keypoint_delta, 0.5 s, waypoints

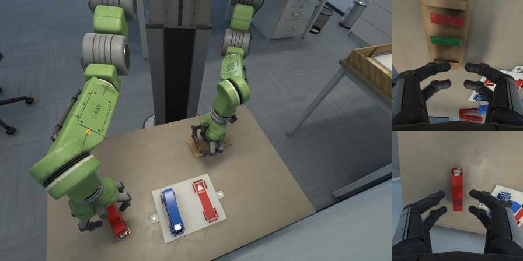R -168 568 138, 0 100 0, 79 0 62, 45, tips 18 -31 146, 18 31 146, -18 31 146, -18 -31 146. L 92 621 375, -20 97 -11, 49 0 -87, 23, tips 18 19 130, 18 -20 130, -18 -19 131, -18 20 131. Base. Camera 669, 9 81 58, 99 -11 0

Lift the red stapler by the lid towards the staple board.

R500511500496499498503500503t500501501i500499501m500499501r500500500 L500500500499500505503500497t500501499i500500500m500500500r500500500 B500500500
